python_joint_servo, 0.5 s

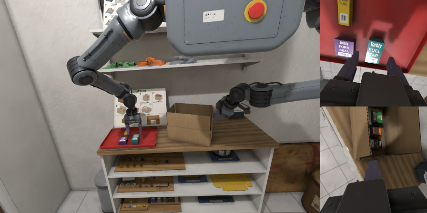R joints 2 41 -80 126 34 -53 -39, 250 -35 192, 50 37 -78, 86 -9 50, 0. L joints -20 57 -13 96 -58 -34 94, 252 451 76, 0 1 -100, 17 -98 -1, 66. Torso joints 699. Base. Camera -547 89 545, 92 21 -34, 20 -98 -7
right.servo_j([0.026, 0.724, -1.402, 2.206, 0.590, -0.930, -0.685])
right.gripper.move(0.000)
left.servo_j([-0.345, 0.998, -0.221, 1.679, -1.005, -0.602, 1.638])
left.gripper.move(0.066)
torso.move(0.699)
base.move(0.000, 0.000, 0.000)

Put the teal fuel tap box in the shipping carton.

right.servo_j([0.027, 0.723, -1.402, 2.205, 0.591, -0.929, -0.686])
left.servo_j([-0.269, 0.911, -0.307, 1.518, -0.900, -0.605, 1.465])
